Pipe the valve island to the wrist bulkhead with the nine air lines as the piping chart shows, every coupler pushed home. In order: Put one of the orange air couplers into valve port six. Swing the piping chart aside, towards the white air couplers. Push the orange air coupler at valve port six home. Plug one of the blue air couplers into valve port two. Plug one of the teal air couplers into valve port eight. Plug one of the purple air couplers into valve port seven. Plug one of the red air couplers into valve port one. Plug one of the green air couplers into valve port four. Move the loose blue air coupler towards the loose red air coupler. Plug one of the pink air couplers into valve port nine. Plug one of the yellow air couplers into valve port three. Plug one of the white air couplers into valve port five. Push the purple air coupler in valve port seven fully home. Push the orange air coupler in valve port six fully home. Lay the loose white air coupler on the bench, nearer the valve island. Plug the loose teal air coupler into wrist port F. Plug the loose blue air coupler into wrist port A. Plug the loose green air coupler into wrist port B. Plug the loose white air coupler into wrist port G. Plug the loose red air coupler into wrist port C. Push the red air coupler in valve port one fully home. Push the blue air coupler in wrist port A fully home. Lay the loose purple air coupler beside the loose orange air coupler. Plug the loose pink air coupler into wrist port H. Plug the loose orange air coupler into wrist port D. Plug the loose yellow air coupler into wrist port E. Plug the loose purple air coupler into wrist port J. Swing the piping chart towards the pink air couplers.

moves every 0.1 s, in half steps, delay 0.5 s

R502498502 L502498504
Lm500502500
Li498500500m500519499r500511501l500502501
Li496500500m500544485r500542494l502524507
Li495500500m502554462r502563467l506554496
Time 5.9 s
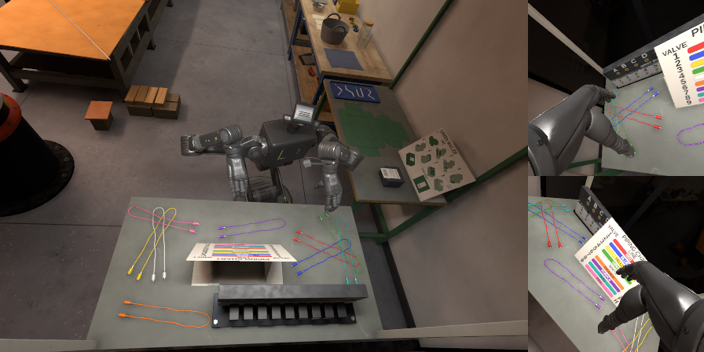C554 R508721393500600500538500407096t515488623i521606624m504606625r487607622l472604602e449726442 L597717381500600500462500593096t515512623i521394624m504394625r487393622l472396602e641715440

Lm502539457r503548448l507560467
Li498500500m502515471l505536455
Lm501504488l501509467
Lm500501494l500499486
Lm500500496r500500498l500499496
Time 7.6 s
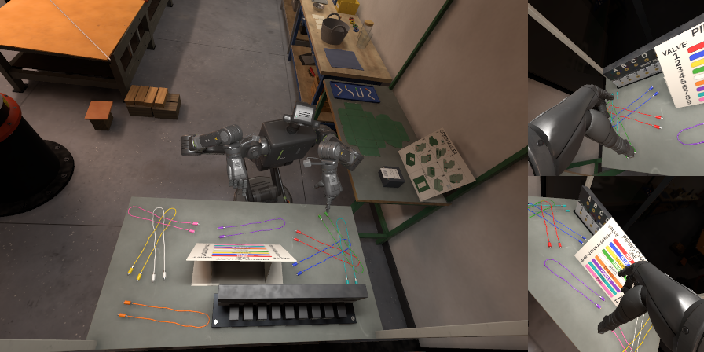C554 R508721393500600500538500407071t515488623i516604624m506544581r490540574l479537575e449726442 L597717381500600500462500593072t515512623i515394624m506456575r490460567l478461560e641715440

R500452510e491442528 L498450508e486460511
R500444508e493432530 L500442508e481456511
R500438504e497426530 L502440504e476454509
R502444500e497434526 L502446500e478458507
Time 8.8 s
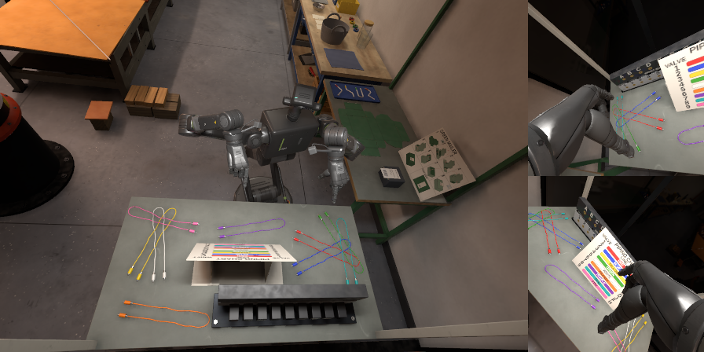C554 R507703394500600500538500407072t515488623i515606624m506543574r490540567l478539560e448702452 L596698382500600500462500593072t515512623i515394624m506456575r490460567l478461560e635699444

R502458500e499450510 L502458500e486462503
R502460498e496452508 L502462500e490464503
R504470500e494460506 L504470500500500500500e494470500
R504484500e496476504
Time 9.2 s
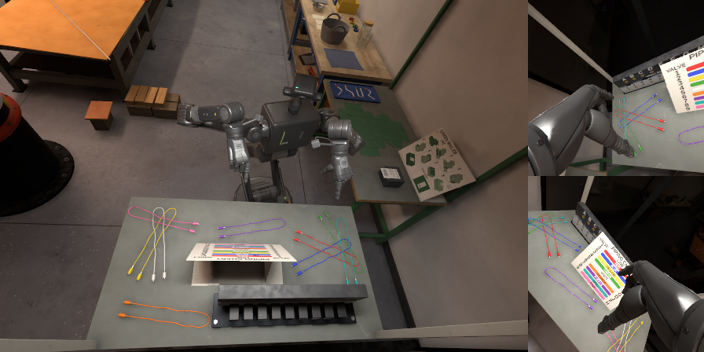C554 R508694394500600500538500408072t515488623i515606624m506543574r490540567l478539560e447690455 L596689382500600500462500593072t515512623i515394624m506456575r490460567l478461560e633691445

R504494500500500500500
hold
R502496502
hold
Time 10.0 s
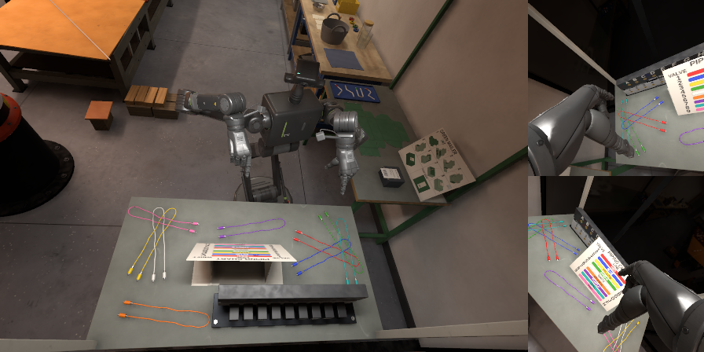C554 R508684393500600500538500407072t515488623i515606624m506543574r490540567l478539560e447676458 L597680381500600500462500593072t515512623i515394624m506456575r490460567l478461560e632683445

E583533
E590536
E573529
hold
hold
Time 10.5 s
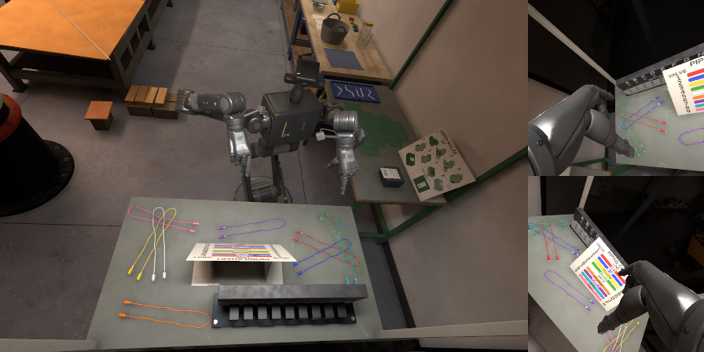C554 R508684393500600500538500407072t515488623i515606624m506543574r490540567l478539560e447676458 L597680381500600500462500593072t515512623i515394624m506456575r490460567l478461560e632683445

hold
hold
hold
hold
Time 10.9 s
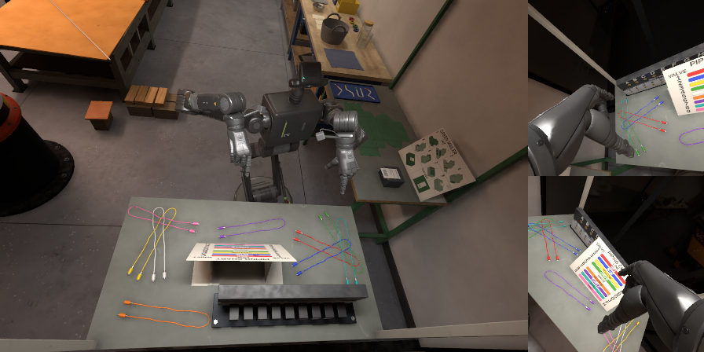C554 R508684393500600500538500407072t515488623i515606624m506543574r490540567l478539560e447676458 L597680381500600500462500593072t515512623i515394624m506456575r490460567l478461560e632683445

hold
B500499499
B500494496
B500488492
B499481487
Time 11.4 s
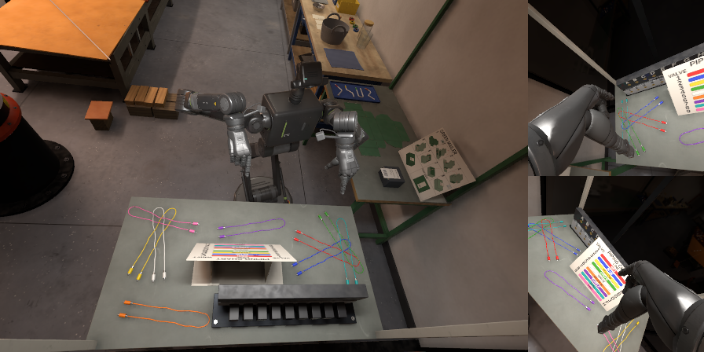C554 R508684393500600500538500407072t515488623i515606624m506543574r490540567l478539560e447676458 L597680381500600500462500593072t515512623i515394624m506456575r490460567l478461560e632683445

B498474483
B498466478
B498461475
B498456471
B497452468
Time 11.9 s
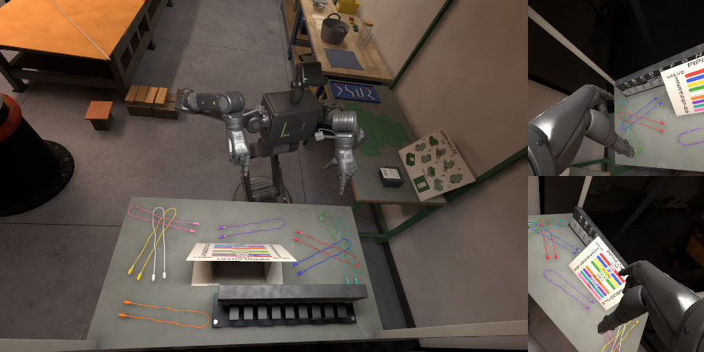C554 R505684393500600500537500407072t515488623i515606624m506543574r490540567l478539560e444676459 L594680380500600500463500593072t515512623i515394624m506456575r490460567l478461560e629683444

B497449465
B496446463
B496443462
B496440461
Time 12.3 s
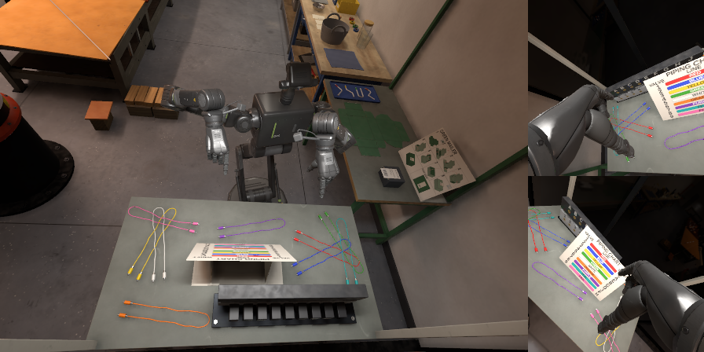C554 R485684393500600500531500405072t515488623i515606624m506543574r490540567l478539560e429676462 L573680374500600500469500595072t515512623i515394624m506456575r490460567l478461560e612682436

B496440461
B496441461
B496443461
B496445462
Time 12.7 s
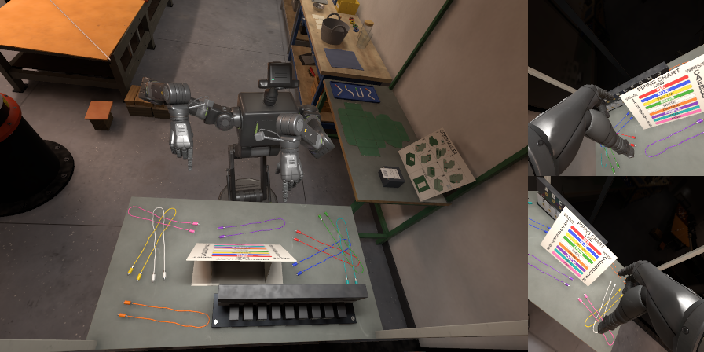C554 R454684395500600500521500402072t515488623i515606624m506543574r490540567l478539560e405676470 L540680368500600500479500598072t515512623i515394624m506456575r490460567l478461560e585682425

B497447465
B497451468
B497455470
B498461473
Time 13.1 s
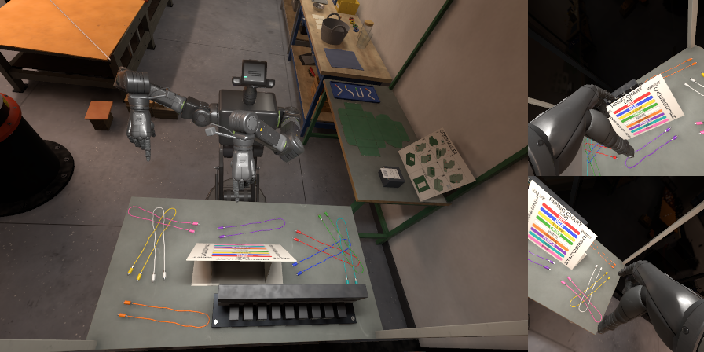C554 R418684402500600500510500401072t515488623i515606624m506543574r490540567l478539560e379676481 L500680365500600500490500600072t515512623i515394624m506456575r490460567l478461560e552683417

B499467478
B499472482
B499479486
B499486490
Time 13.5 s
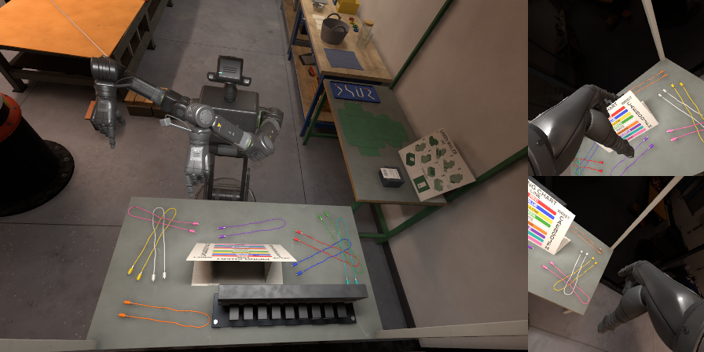C554 R387684411500600500500500400072t515488623i515606624m506543574r490540567l478539560e356676495 L465680366500600500501500600072t515512623i515394624m506456575r490460567l478461560e522683412

B499493495
B501496498
B504493495
B507485489
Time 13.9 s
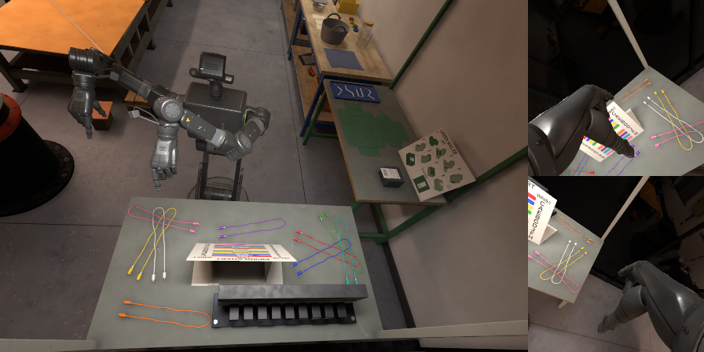C554 R367684419500600500493500400072t515488623i515606624m506543574r490540567l478539560e342675504 L441680369500600500507500600072t515512623i515394624m506456575r490460567l478461560e502683410

B511477483
B514469479
B517463475
B519457470
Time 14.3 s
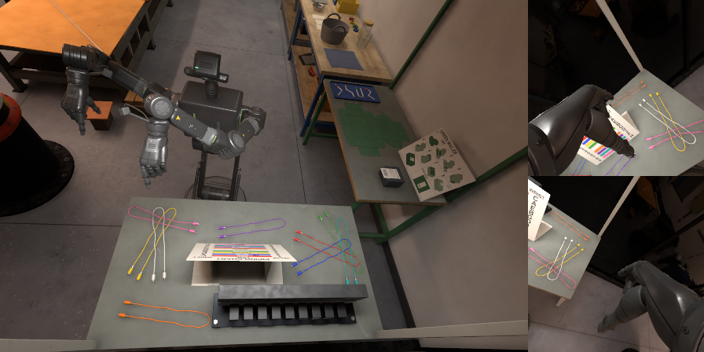C554 R362684422500600500491500400072t515488623i515606624m506543574r490540567l478539560e338675507 L435680370500600500509500600072t515512623i515394624m506456575r490460567l478461560e496683410

B521453466
B523448463
B524445462
B525442460
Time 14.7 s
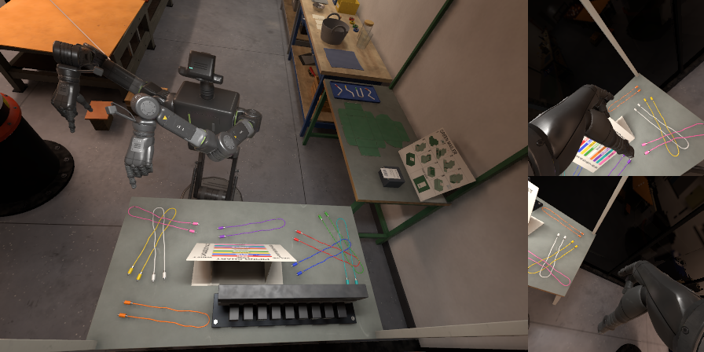C554 R351684423500600500486500401072t515488623i515606624m506543574r490540567l478539560e330676510 L421680369500600500514500599072t515512623i515394624m506456575r490460567l478461560e483682406

B525442459
B525441458
B525441459
B524444461
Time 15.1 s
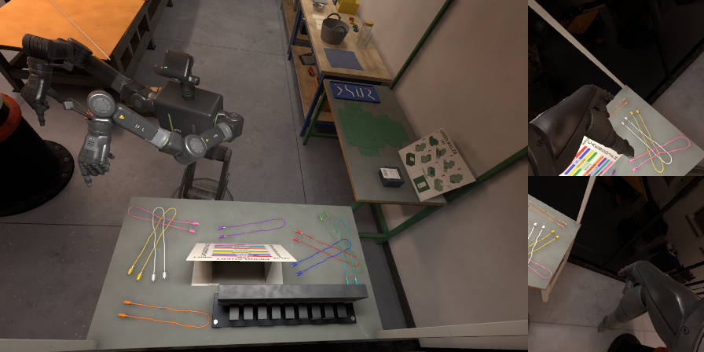C554 R324684428500600500477500403072t515488623i515606624m506543574r490540567l478539560e312676516 L389680367500600500523500597072t515512623i515394624m506456575r490460567l478461560e454682399

B523448463
B522451465
B520455469
B517461473
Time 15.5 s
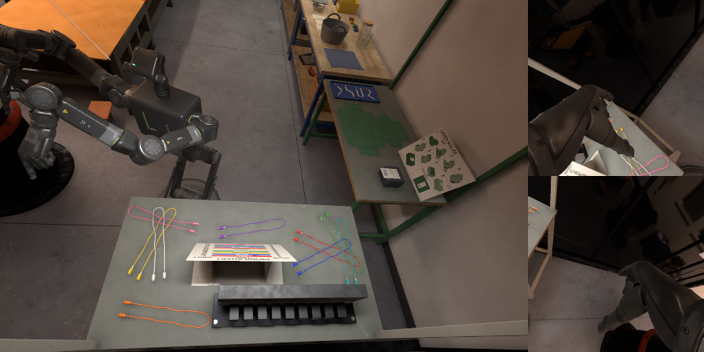C554 R291684438500600500465500406072t515488623i515606624m506543574r490540567l478539560e290676527 L348680369500600500535500594072t515512623i515394624m506456575r490460567l478461560e417682393

B514468477
B512475482
B509482487
B505489492
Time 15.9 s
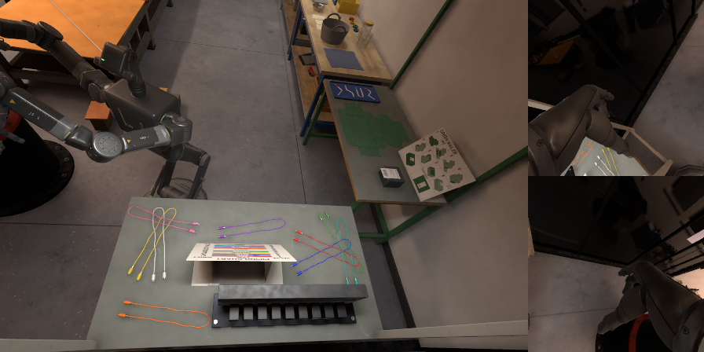C554 R263684451500600500455500411072t515488623i515606624m506543574r490540567l478539560e272676539 L312680376500600500545500589072t515512623i515394624m506456575r490460567l478461560e384683391

hold
hold
hold
hold
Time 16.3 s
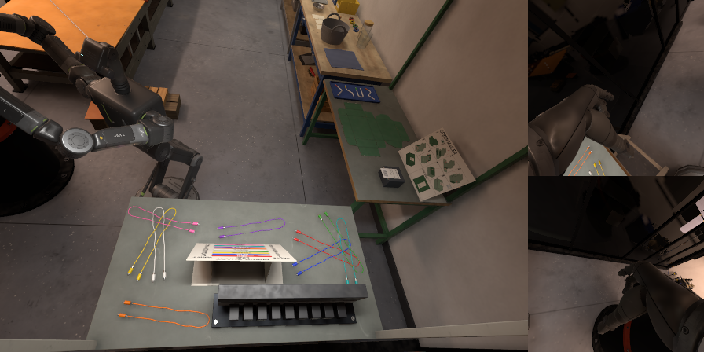C554 R245684460500600500449500414072t515488623i515606624m506543574r490540567l478539560e261675548 L289680382500600500551500586072t515512623i515394624m506456575r490460567l478461560e362683393

hold
hold
hold
hold
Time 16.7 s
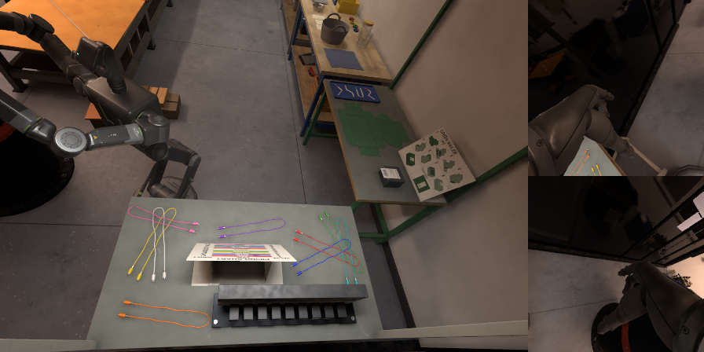C554 R243684462500600500448500415072t515488623i515606624m506543574r490540567l478539560e259675550 L285680383500600500552500585072t515512623i515394624m506456575r490460567l478461560e358683393

hold
L504498500 E504500
E521500
E550500
